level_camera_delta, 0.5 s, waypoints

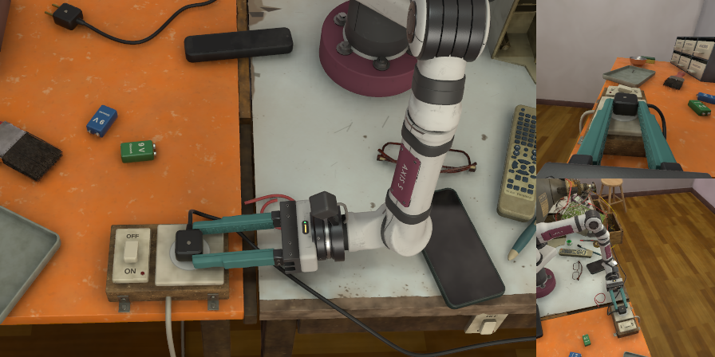R -52 819 446, -99 13 -4, -4 0 100, 35. Camera 874, 3 83 55, 100 -3 0

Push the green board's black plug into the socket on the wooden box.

R499511500501500495465
